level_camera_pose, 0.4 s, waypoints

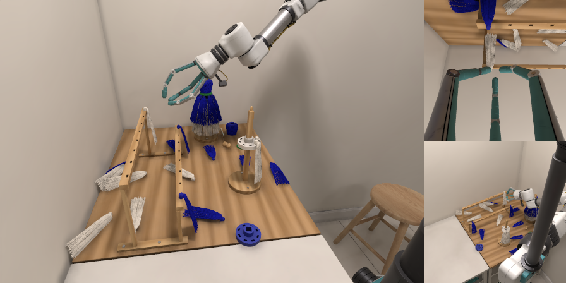R -142 273 773, -76 64 -11, -19 -38 -90, 21, tips 0 -17 199, 15 8 200, -14 8 200. Base. Camera 518, 0 49 87, 100 -1 0
R464568443424564489481462410021t500500500i500500500m500500500 B500500500

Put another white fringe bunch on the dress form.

R449570446425566490479463410021
